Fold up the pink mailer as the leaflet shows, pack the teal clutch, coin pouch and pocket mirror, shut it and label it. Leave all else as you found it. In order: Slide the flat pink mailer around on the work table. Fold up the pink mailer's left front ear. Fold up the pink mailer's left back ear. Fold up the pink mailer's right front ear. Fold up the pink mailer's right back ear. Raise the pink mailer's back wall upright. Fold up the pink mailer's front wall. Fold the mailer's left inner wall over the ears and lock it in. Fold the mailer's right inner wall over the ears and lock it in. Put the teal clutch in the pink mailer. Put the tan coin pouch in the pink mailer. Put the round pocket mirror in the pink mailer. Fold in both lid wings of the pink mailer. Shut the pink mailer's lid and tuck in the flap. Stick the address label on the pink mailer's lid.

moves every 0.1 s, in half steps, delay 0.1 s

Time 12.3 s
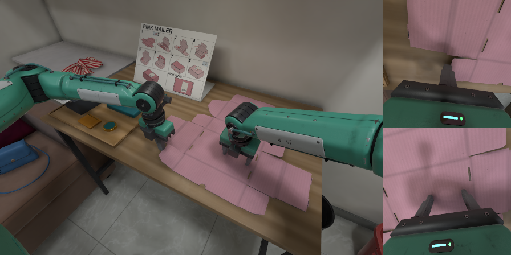C545 R543633345512598518585499447073e579535264 L477629353506600496585493447000e383574371

L531470483486500477500
L536474479486500477500
L542480476488500477500
L544486474492500481500
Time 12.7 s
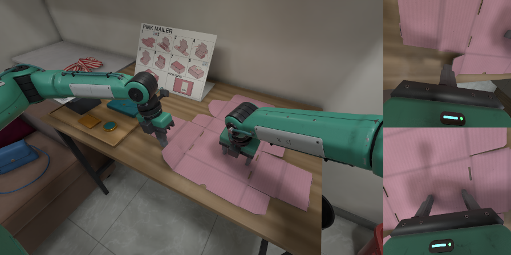C545 R543633345512598518585499447073e579535264 L481623350521597487582475449000e379575370

L542486474499500486500e522504502
L542492472503500492500e533496505
L542502472504500496500
L540510475504500498500
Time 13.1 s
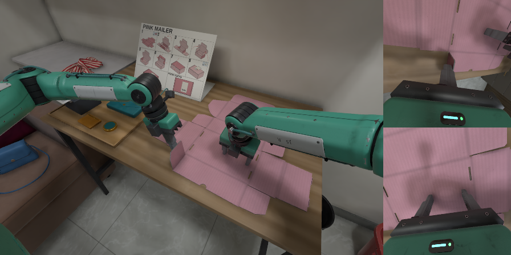C545 R543633345512598518585500447073e579535264 L491620345531594485579466449000e383576370

L536518477506500498500
L530526479506500496500
L525530484504500496500
L519532486504500498500
